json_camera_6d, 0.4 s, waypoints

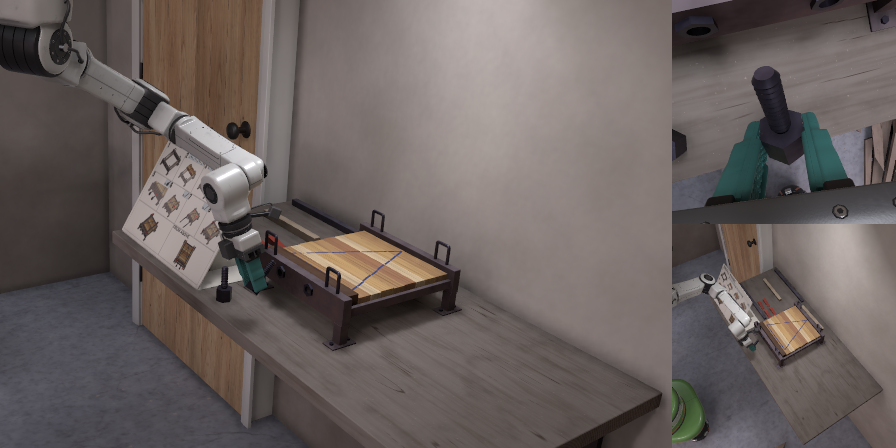R -174 125 1749, 25 90 36, 56 17 -81, 31. Base. Camera 842, 8 -93 -35
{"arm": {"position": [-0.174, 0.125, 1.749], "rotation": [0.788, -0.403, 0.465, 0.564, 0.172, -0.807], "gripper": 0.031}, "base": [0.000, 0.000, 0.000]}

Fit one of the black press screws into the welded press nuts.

{"arm": {"position": [-0.149, 0.125, 1.724], "rotation": [0.825, 0.029, 0.564, 0.564, 0.006, -0.826], "gripper": 0.000}, "base": [0.000, 0.000, 0.000]}
